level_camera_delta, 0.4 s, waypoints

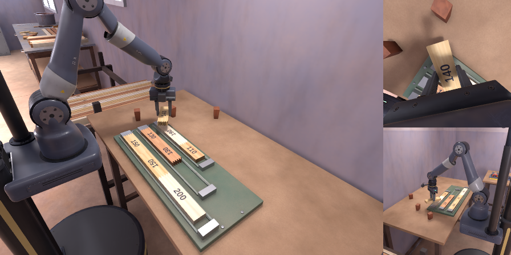R -116 497 887, 0 100 1, 100 0 2, 44. Base. Camera 590, 1 54 84, 100 -2 0

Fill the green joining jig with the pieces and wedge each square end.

R530500420500568500490 B500501500
